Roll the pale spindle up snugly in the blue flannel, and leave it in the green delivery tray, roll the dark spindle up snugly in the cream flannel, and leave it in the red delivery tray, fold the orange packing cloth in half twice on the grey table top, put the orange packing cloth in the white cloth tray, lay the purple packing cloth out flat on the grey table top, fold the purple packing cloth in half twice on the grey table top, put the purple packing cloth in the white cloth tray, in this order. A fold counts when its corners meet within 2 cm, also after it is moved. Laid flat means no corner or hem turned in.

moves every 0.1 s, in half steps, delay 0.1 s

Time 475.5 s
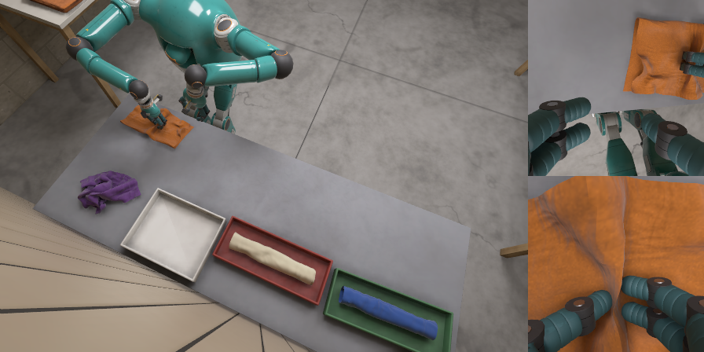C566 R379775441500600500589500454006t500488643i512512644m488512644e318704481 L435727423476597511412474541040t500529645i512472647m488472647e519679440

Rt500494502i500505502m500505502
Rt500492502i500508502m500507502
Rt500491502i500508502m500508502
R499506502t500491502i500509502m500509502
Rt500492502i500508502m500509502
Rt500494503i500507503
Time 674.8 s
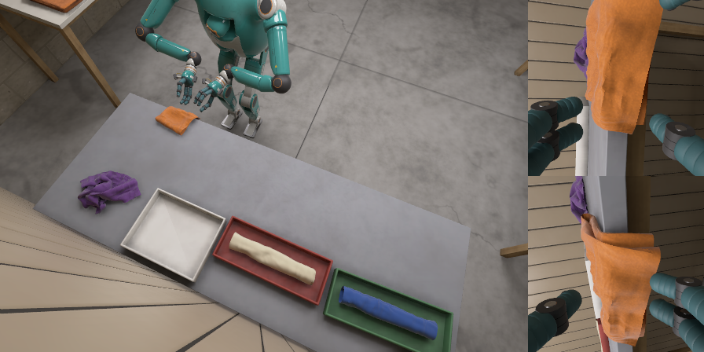C566 R401779484478518404507598517055t500463646i512535647m488535647e349753572 L427777471441518422509598517054t500536646i512465647m488465647e526748483

L503510503495500503500
R500504500497500500500
hold
hold
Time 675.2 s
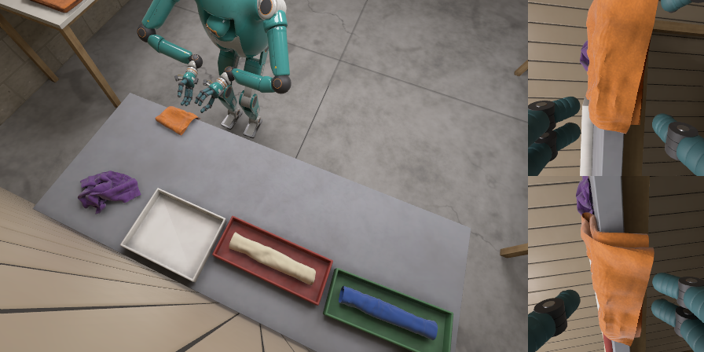C566 R402780484478514403506599513057t500462646i512537647m488536647e350755573 L427778471440514421506599513057t500538646i512464647m488464647e527750485

R498500499t500499500i500501500m500502500 L498500499t500501500i500499500m500499500
R498500496t500497500i500503500m500503500 L498500496t500502500i500497500m500497500
R497502495t500497500m500503500 L497502495
R496502492t500496500i500504500m500504500 L498502493t500503500i500496500m500496500
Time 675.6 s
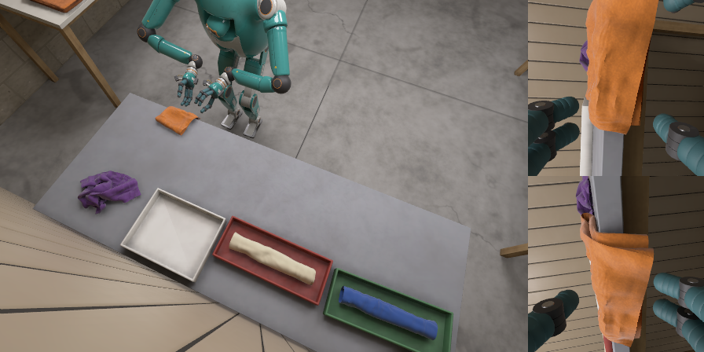C566 R401780484478514403506599513060t500461646i512538647m488538647e350755573 L427778471440514421507599513060t500539646i512462647m488462647e526750485

R498502490t500496500m500504500 L496502492t500503500
R496502489t500496500i500504500m500504500 L496502489t500504500i500496500m500496500e495492493
R496504489t500496500i500504500m500504500 L496502489
R496504489t500496500i500504500m500504500 L496502489t500504500i500496500m500496500
